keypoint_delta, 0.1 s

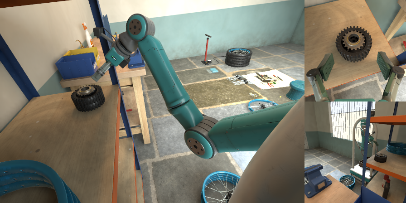R -225 225 533, -78 62 10, 12 0 99, 85. Camera 1315, -5 58 81, 100 9 0

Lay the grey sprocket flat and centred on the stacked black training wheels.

R501499501501501500501501500
